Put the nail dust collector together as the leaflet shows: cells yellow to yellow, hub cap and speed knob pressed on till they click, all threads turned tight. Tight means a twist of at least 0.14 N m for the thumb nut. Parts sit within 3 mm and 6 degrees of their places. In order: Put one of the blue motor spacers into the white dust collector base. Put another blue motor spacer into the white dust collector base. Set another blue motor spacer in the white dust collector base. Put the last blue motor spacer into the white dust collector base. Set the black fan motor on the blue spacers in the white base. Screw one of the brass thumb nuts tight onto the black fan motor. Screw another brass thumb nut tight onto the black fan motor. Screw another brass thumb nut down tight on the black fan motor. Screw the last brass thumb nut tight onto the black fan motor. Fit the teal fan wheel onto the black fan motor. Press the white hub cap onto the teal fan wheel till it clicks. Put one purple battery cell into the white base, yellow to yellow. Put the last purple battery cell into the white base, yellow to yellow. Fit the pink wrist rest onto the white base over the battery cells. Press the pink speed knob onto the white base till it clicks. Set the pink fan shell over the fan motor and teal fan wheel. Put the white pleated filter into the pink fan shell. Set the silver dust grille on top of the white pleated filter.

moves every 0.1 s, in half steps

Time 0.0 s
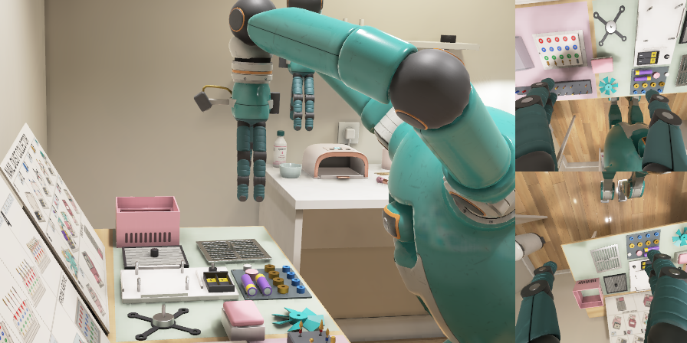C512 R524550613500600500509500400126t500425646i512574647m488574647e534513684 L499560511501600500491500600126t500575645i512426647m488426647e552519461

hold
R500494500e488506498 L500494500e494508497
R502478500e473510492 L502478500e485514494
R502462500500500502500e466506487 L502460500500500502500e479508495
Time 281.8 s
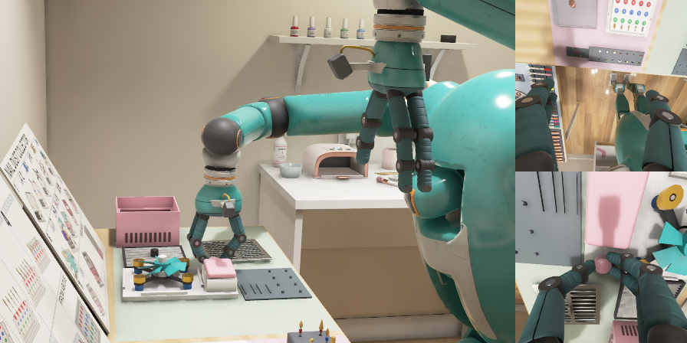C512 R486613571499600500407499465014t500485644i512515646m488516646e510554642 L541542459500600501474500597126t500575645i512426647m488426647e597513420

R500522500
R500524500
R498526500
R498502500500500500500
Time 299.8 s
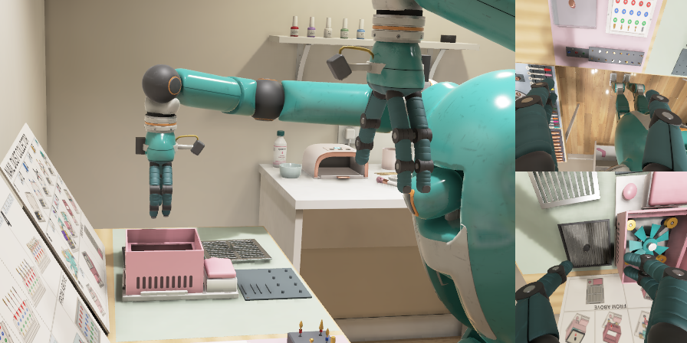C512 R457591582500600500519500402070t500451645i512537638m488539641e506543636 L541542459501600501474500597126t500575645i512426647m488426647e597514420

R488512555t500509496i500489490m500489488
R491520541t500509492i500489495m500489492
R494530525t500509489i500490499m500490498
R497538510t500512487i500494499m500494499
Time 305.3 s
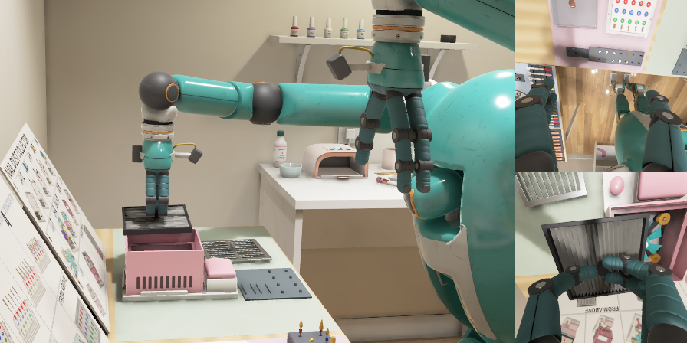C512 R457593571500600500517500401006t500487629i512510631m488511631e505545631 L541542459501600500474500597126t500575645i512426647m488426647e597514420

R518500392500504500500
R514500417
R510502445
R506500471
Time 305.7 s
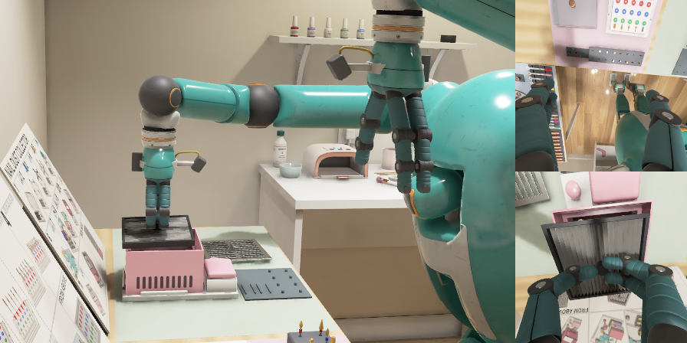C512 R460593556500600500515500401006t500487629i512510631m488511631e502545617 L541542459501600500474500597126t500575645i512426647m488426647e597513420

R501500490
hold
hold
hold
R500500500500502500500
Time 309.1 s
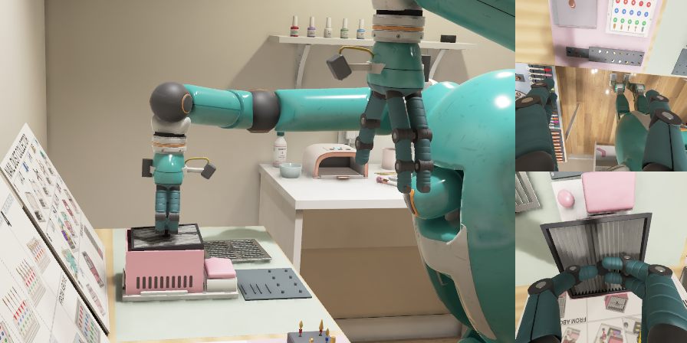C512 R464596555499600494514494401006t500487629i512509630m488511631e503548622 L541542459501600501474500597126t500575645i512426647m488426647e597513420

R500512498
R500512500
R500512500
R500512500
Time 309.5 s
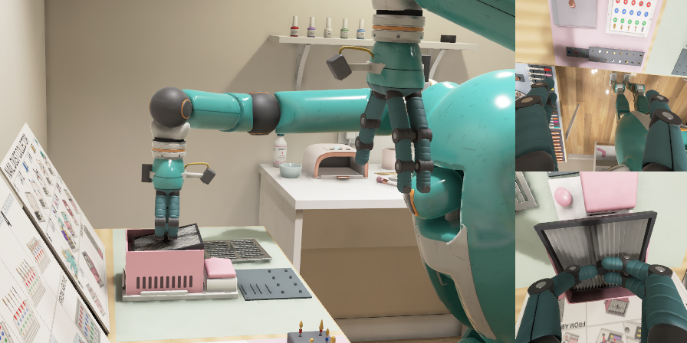C512 R464599555499600494514494401006t500487630i512509629m488510631e503549622 L541542459501600501474500597126t500575645i512426647m488426647e597513420

R500500500t500504498i500496499
Rt500505497i500496498
Rm500494496
Ri500496498
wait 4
R498498500i500497499m500495497
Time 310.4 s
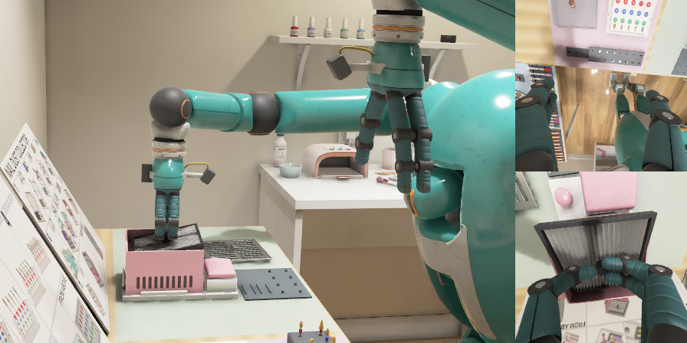C512 R464599555499600494514494401006t500487630i512509629m488510631e503549622 L541542459501600501474500597126t500575645i512426647m488426647e597513420

R496498500
R494498498
R494498498
R494500498
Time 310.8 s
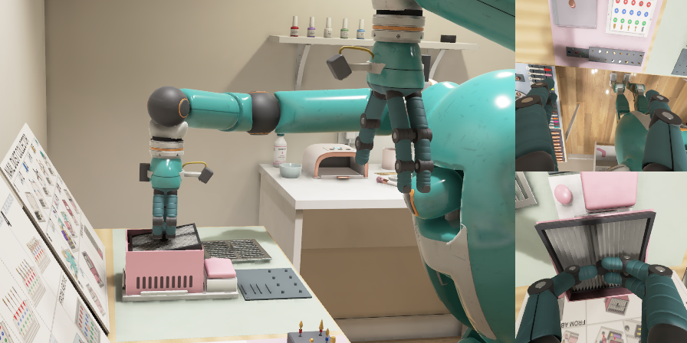C512 R463598555499600494514494401006t500487630i512509630m488510631e503549622 L541542459501600501474500597126t500575645i512426647m488426647e597513420

R496500498500500504500
R500500500499500508500
R502502502497500512500
R502504502497500514500
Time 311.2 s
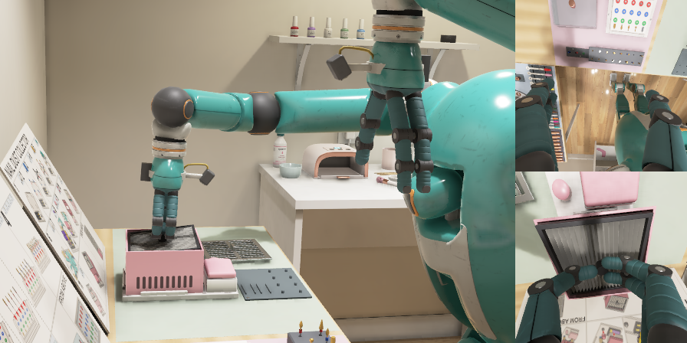C512 R463598555494600493515494401006t500487629i512509630m488510631e503549624 L541542459501600501474500597126t500575645i512426647m488426647e597513420

R502504500497500516500
R502506500497500516500
R502506502497500516500
R502508500497500514500
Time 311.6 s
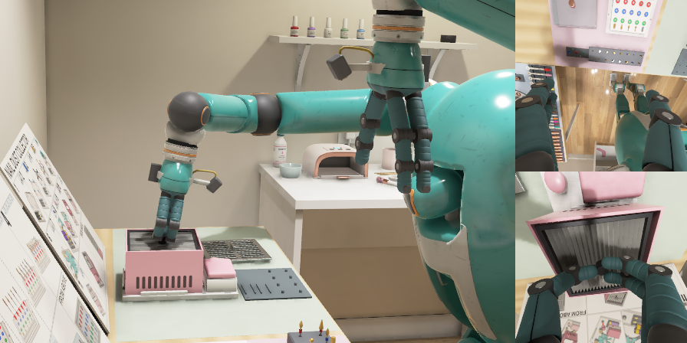C512 R463599555482598491515494401006t500487629i512509630m488510631e504550628 L541542459501600501474500597126t500575645i512426647m488426647e597513420

R502508500497500510500
R502508500
R500510500
R500512500
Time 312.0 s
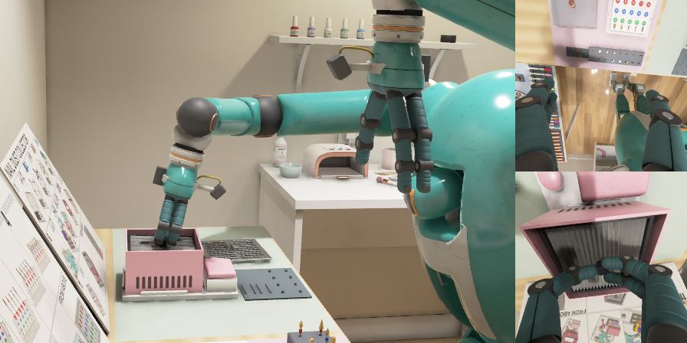C512 R463601555478597489516493401006t500487629i512509630m488510631e505552630 L541542459501600501474500597126t500575645i512426647m488426647e597513420

R500510500
R502510500
R500500500t500506497m500493496
hold
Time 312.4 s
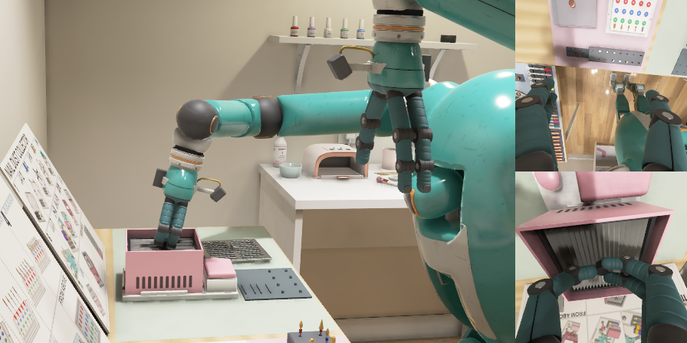C512 R463602555478597489516493402006t500487629i512509629m488510631e505552630 L541542459501600501474500597126t500575645i512426647m488426647e597513420

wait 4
Rt500503499i500498500m500496498
Rt500499500i500499500m500499500
Rt500498500i500502500m500502500
Rt500497500i500503500m500503500
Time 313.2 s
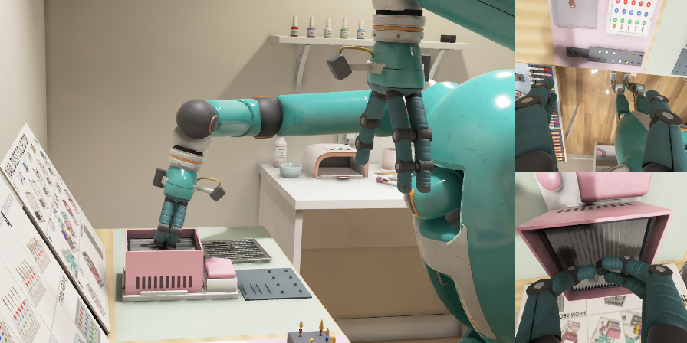C512 R463602555478597489516493402008t500485630i512509630m488511631e505552630 L541542459501600501474500597126t500575645i512426647m488426647e597513420

Rt500496500i500505500m500504500
Rt500495500i500506501m500507500
Rt500498500i500506501m500505500
hold
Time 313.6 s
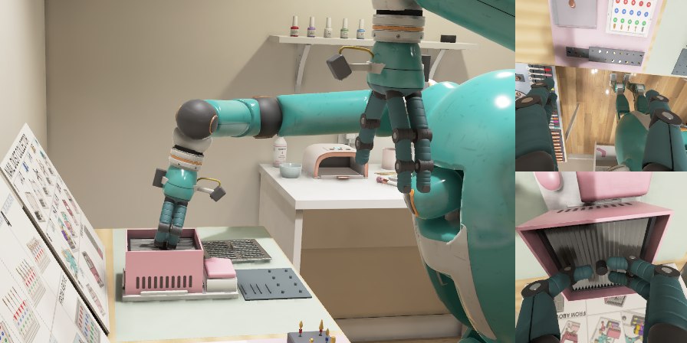C512 R463602555478597489516493401018t500481630i512515630m488517631e505552630 L541542459501600501474500597126t500575645i512426647m488426647e597513420

Rm500501499
hold
R500496500
R500488500
R502474504502504498500
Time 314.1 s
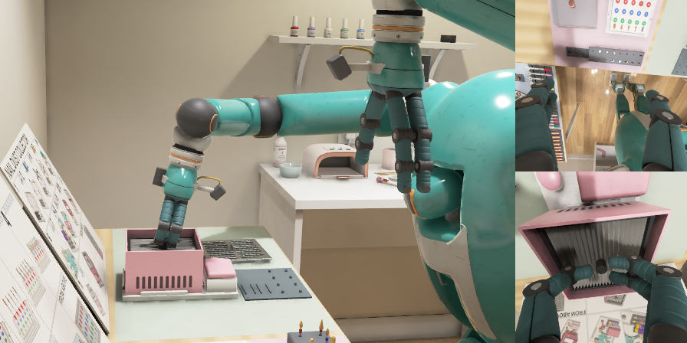C512 R463601555478597489516493401019t500481630i512517631m488518630e505551630 L541542459501600501474500597126t500575645i512426647m488426647e597513420

R507458510502508496500
R516456523502520494500
R527464544502538494500
R541484571501558492500
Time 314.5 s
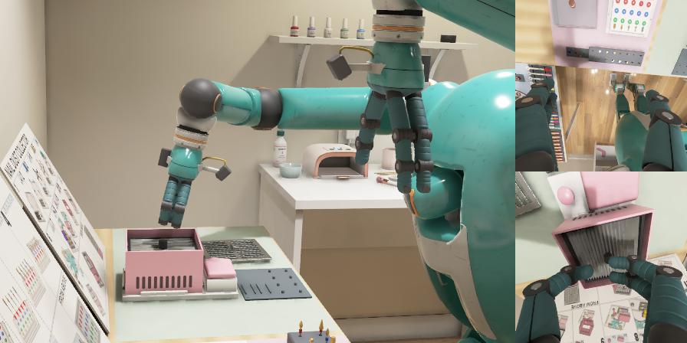C512 R466592560480598494499494400019t500481630i512517631m488518630e505547633 L541542459501600501474500597126t500575645i512426647m488426647e597513420

R557500592501576488500
R564520606501588486500
R567538613497592486500e547500593
R569556613495592486500
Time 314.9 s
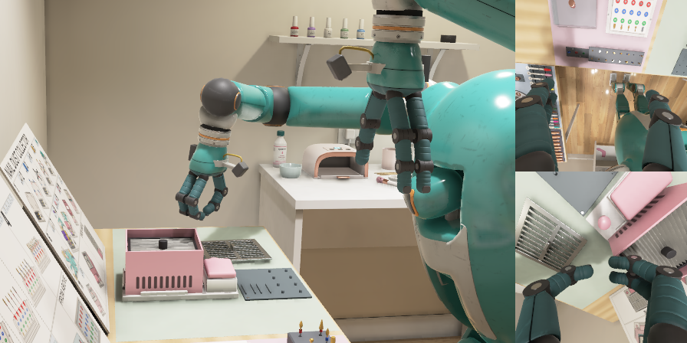C512 R479596582489599503441496419019t500481630i512517631m488518630e513547650 L541543459501600501474500597126t500575645i512426647m488426647e597514420

R566568609493588486500
R555570592493576488500
R541562571493558492500
R528548546496538494500
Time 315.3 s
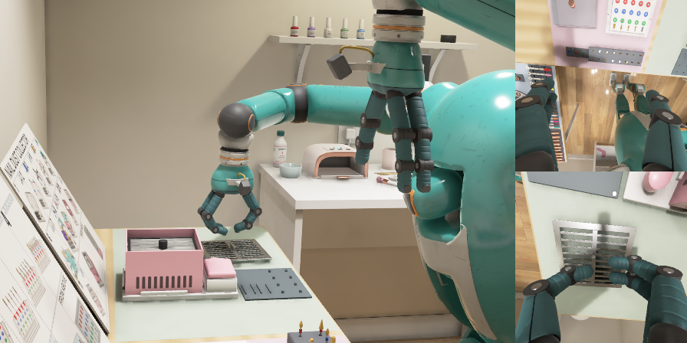C512 R491609600498600502409499459019t500481630i512517631m488518630e527547668 L541542459500600501474500597126t500575645i512426647m488426647e597514420

R514532523496520496500
R505516508498508498500
R500506502
hold
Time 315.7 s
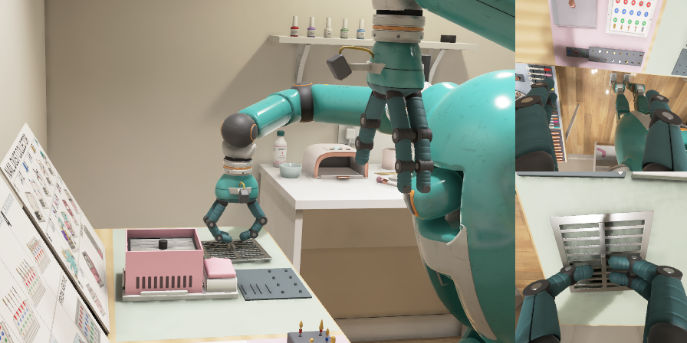C512 R494615605500600500404500472019t500481630i512517631m488518630e530547670 L541542459501600501474500597126t500575645i512426647m488426647e597514420

hold
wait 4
R498502500
R494504498
R492506497
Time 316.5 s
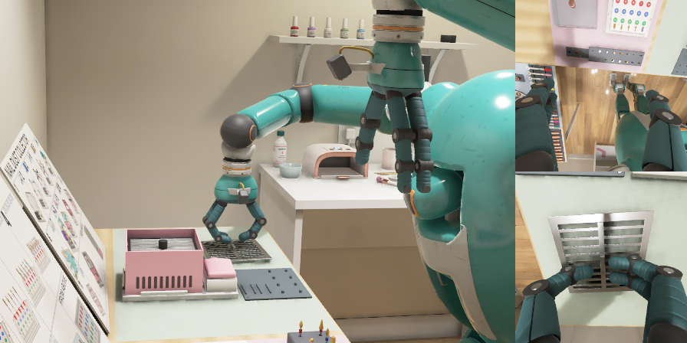C512 R493615605500600500404501472019t500481630i512517631m488518630e529548670 L541542459501600501474500597126t500575645i512426647m488426647e597514420

R496508496
R500510498
R500512500
R500512500
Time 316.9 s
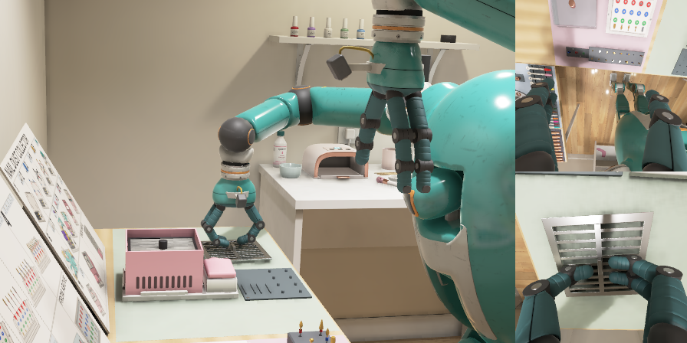C512 R492617604500600500404501472019t500481630i512517631m488518630e529549669 L541542459501600501474500597126t500575645i512426647m488426647e597514420

R500512500
R500512500
R500512502
R500510500
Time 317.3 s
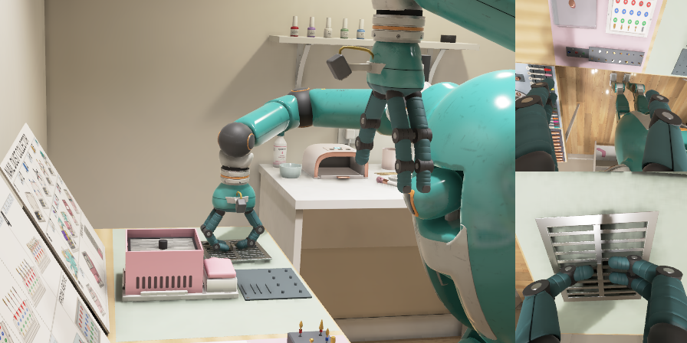C512 R492619604500600500404500472019t500482629i512517630m488518630e529550669 L541542459501600501474500597126t500575645i512426647m488426647e597514420

R500500500
hold
hold
hold
hold
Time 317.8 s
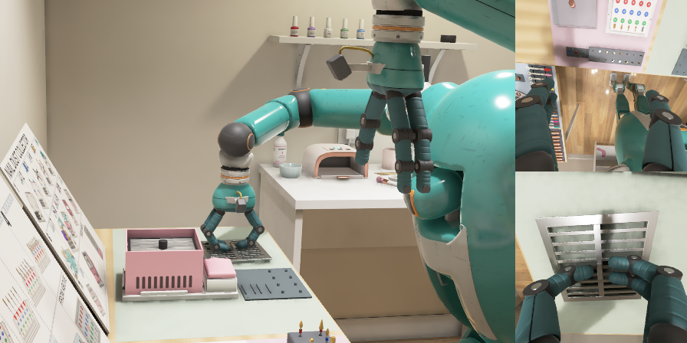C512 R492619604500600500404501472019t500481629i512517630m488518630e529550669 L541543459501600501474500597126t500575645i512426647m488426647e597514420

R500500500
Rt500505500i500496500m500496500
hold
Rt500505500i500495500m500496500
Rt500503500i500495500m500496500
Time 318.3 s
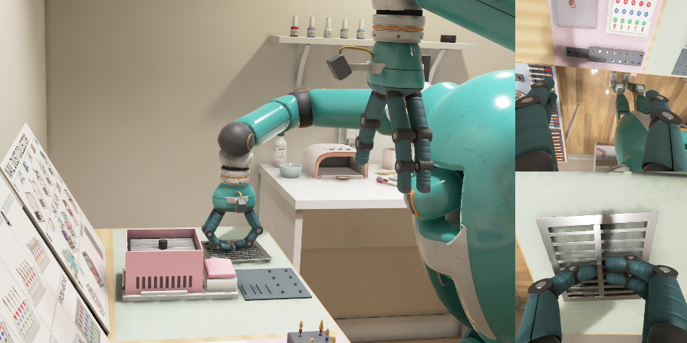C512 R492619604500600500404501472010t500487629i512513630m488514630e529550669 L541542459501600501474500597126t500575645i512426647m488426647e597514420

Rt500503500i500495500m500496500
Rt500498500i500495500m500496500
Ri500495500m500496500
Ri500500501m500496500
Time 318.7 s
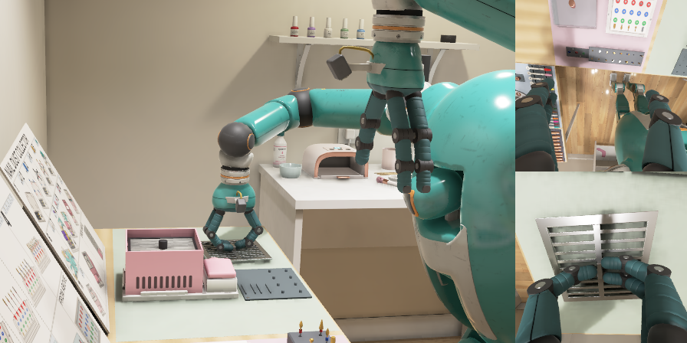C512 R492619604500600500404500472006t500485630i512508631m488509630e529550669 L541542459501600501474500597126t500575645i512426647m488426647e597514420

Ri500501500m500495500
Rm500495500
Rt500503499i500498499m500500499
Rt500506497i500495498m500499498
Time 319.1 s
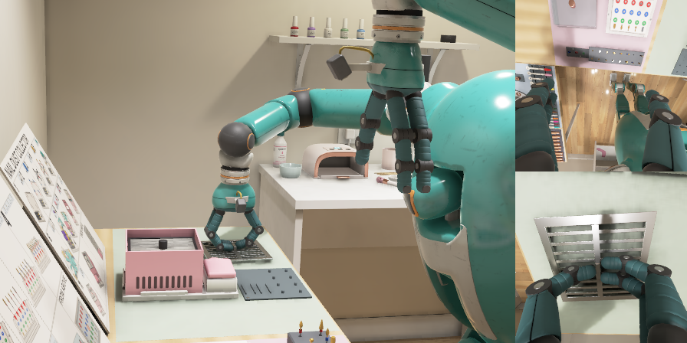C512 R492619604500600500404501472005t500486629i512508630m488507630e529550669 L541542459501600501474500597126t500575645i512426647m488426647e597514420

Rt500508496i500494497m500498497
Rt500506497
R500496500i500495498m500495498
R500486500
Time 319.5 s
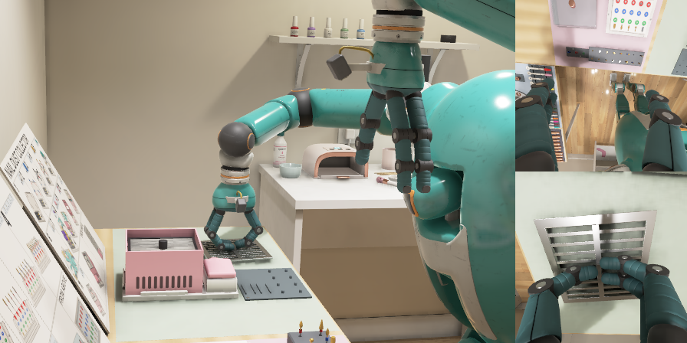C512 R492619604501600500404501472002t500488629i512506630m488507630e529550669 L541542459501600501474500597126t500575645i512426647m488426647e597514420

R500472500
R500452500t500506498
R498432496
R491416487
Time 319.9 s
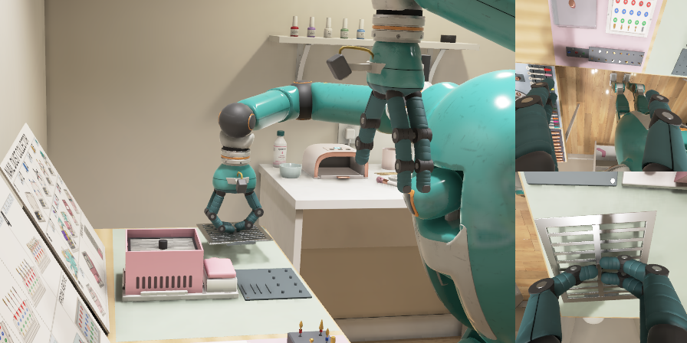C512 R492607604500600500404500472002t500488629i512506630m488507630e529546669 L541542459501600501474500597126t500575645i512426647m488426647e597514420

R480416469500502500500
R466432446500504500500
R450454424500504500500
R437474404500506500500
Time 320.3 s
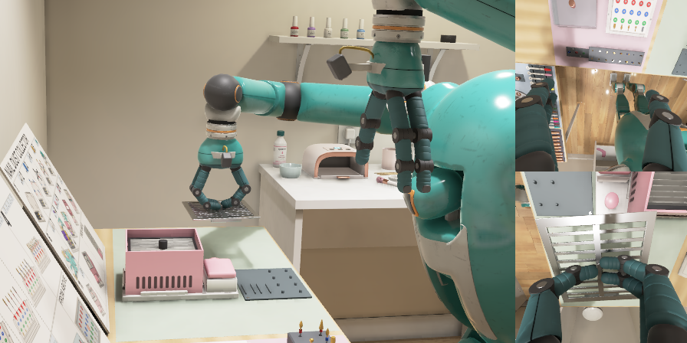C512 R485595594500600500403500474002t500488630i512506630m488507630e519546660 L541542459501600500474500597126t500575645i512426647m488426647e597514420

R430488391500508500500
R427496387500506500500
R432500393500506502500e451500383
R441502406500506502500t500506497i500494497
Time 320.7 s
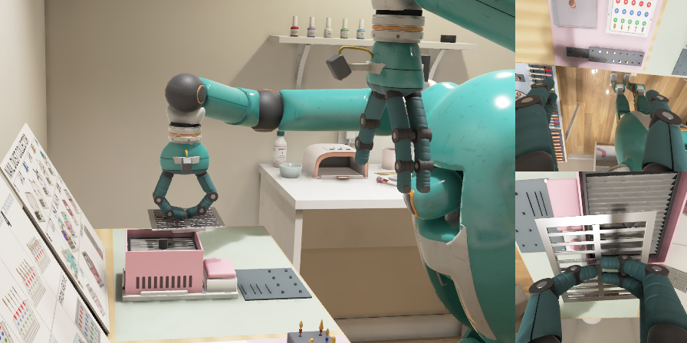C512 R469593567501600501402501479001t500488630i512506630m488507630e506549634 L541542459501600500474500597126t500575645i512426647m488426647e597514420

R452502427
R468510452500502502500
R480512473
R491508491
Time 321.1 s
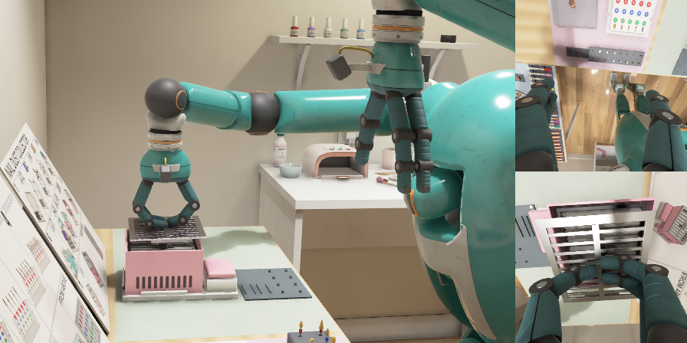C512 R463595558501600501402501481001t500488630i512506630m488507630e503549620 L541543459501600500474500597126t500575645i512426647m488426647e597514420

hold
hold
hold
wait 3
R500500498
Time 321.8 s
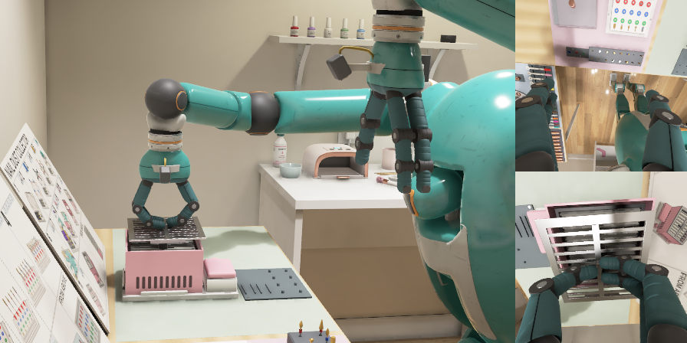C512 R463595558500600501402500481001t500488630i512506630m488507630e503549620 L541542459501600501474500597126t500575645i512426647m488426647e597514420

R500500494498502500500
R499500492
R499500492500502502500
R499498490500502502500
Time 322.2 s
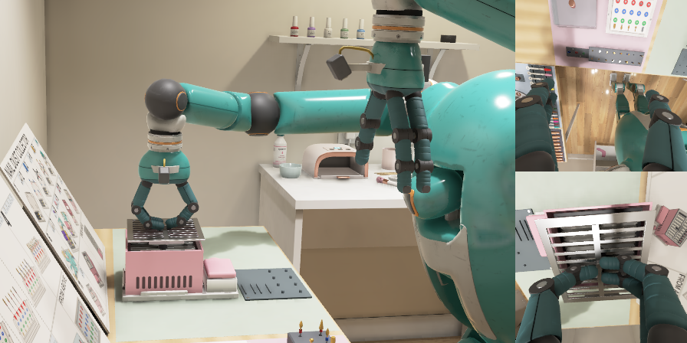C512 R462595557499600500402500482001t500488630i512506630m488507630e502549619 L541542459501600501474500597126t500575645i512426647m488426647e597514420

R499498490
R499500490
R499500492498502502500
R499502492
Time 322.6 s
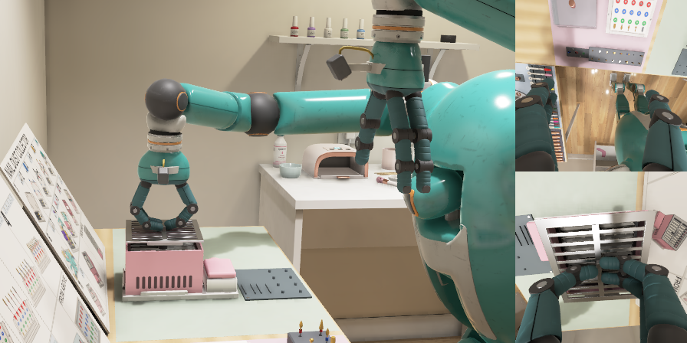C512 R462595555499600499401498483001t500488630i512506630m488507630e502549618 L541542459501600501474500597126t500575645i512426647m488426647e597514420

R500504496
R500508500
R500510502
R500510500
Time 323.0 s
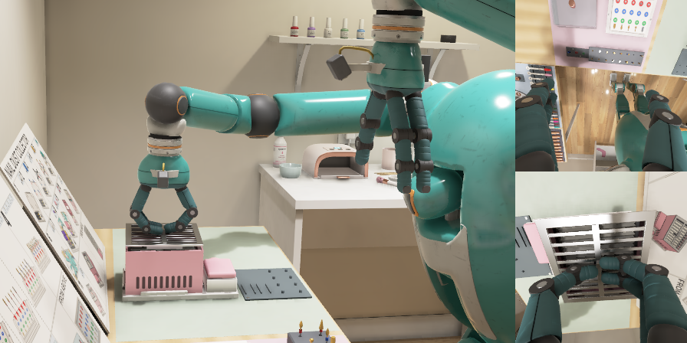C512 R462597554499600499401498484001t500488630i512506630m488507630e502550618 L541542459501600501474500597126t500575645i512426647m488426647e597514420

R500508500
R500508500
R500508500i500494496m500496499
R500510500
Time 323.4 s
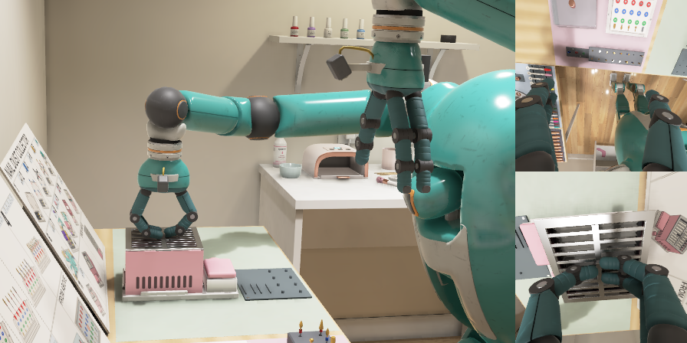C512 R462599554499600499401498484001t500488630i512506630m488507631e502551618 L541542459501600501474500597126t500575645i512426647m488426647e597514420

R500510500
R500500500
hold
hold
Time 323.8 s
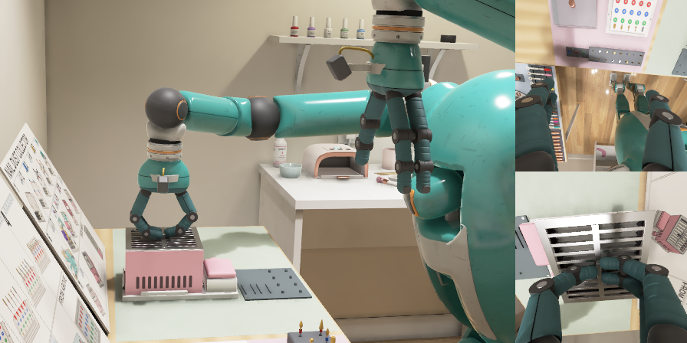C512 R462599554499600499401498484001t500488629i512506630m488507631e502551618 L541543459501600501474500597126t500575645i512426647m488426647e597514420

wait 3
Rt500504497i500495497m500497498
Rt500501499i500498499m500499499
Rt500499500i500501500m500501500
Rt500498500i500502500m500502500
Rt500497500i500504500m500504500
Rt500496500i500504500m500505500
Rt500488501i500514500m500513500
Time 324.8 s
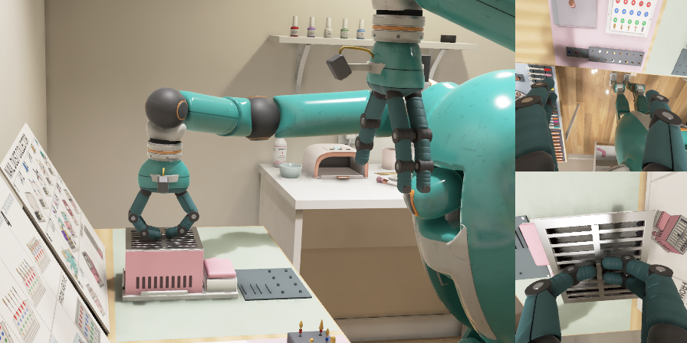C512 R462599554499600499401498484010t500484629i512510630m488511631e502551618 L541542459501600501474500597126t500575645i512426647m488426647e597514420

Rt500486501
Rt500487501
Rt500491501
hold
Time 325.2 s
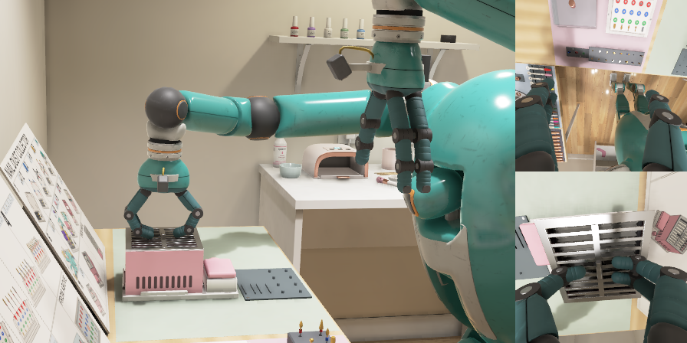C512 R462598554499600499401498484033t500471630i512522630m488521631e502551618 L541542459501600501474500597126t500575645i512426647m488426647e597514420

Rt500497501
Rt500499500
Rt500501500
Rt500502500
Rt500503500
Rt500504500
R498494500
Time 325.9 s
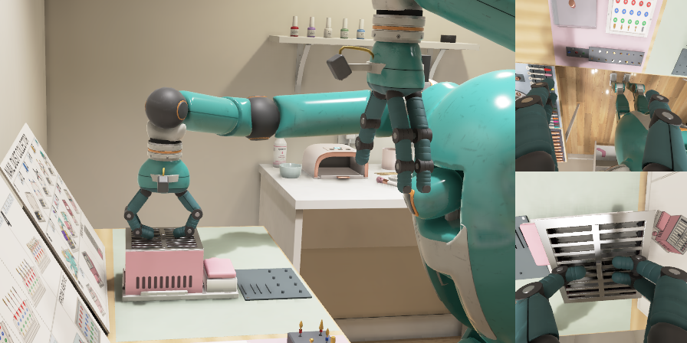C512 R462599554499600499401499483033t500472629i512522630m488522631e502551618 L541542459501600501474500597126t500575645i512426647m488426647e597514420

R502484502t500503501
R512470505t500503500
R529456510t500503500
R553442518e503462538
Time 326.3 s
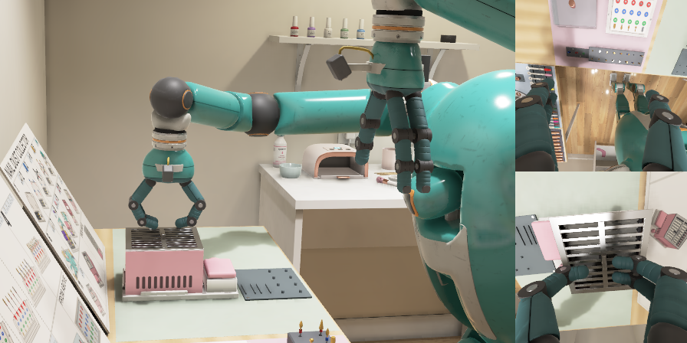C512 R464594555498600499401498484030t500475630i512522630m488522631e503549620 L541542459501600501474500597126t500575645i512426647m488426647e597514420

R580432526500500498500e508438558
R605428536e515430569
R621432541e521432569
R615440540502500496500e522444558
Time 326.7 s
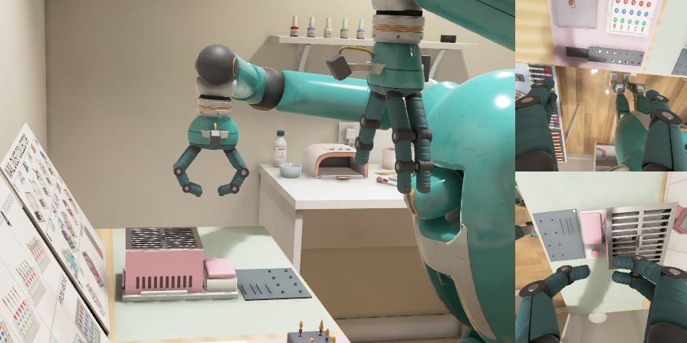C512 R486578563498600499401498483028t500477630i512522630m488522631e506535634 L541543459501600501474500597126t500575645i512426647m488426647e597514420

R597450533e519462541
R568466523e514476525
R541478513
R518490505
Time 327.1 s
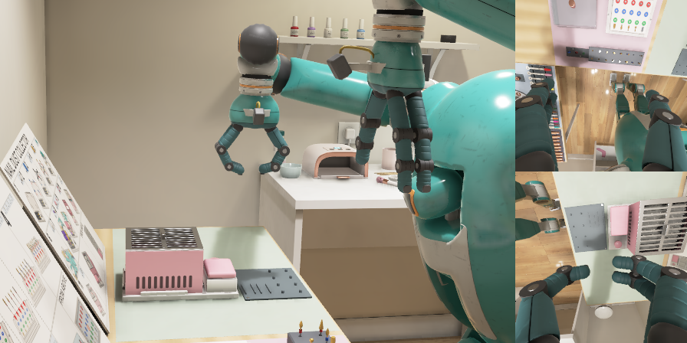C512 R502570568499600500401499483028t500477630i512522630m488522631e509529641 L541542459501600501474500597126t500575645i512426647m488426647e597514420

hold
hold
hold
hold
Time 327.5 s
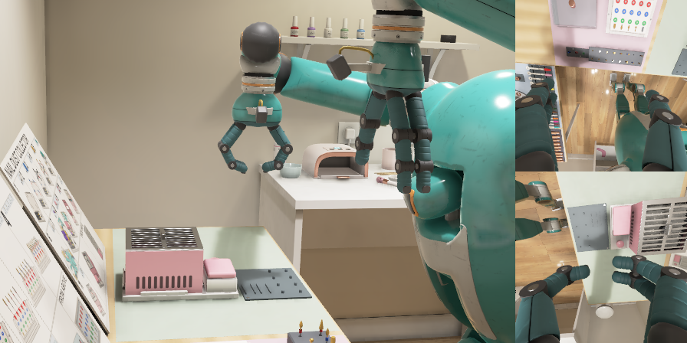C512 R502569568500600500401500483028t500477630i512522630m488522631e509529641 L541542459501600501474500597126t500575645i512426647m488426647e597514420

hold
hold
hold
hold
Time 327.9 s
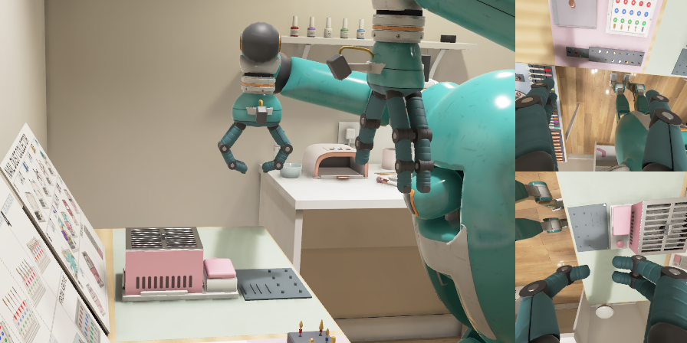C512 R502569568500600500401500483028t500477630i512522630m488522631e509529641 L541542459501600501474500597126t500575645i512426647m488426647e597514420

hold
hold
hold
hold
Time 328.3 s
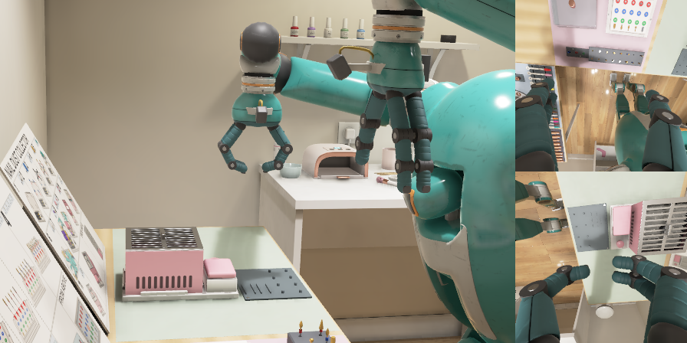C512 R502569568500600500401500483028t500477630i512522630m488522631e509529641 L541542459501600501474500597126t500575645i512426647m488426647e597514420

done
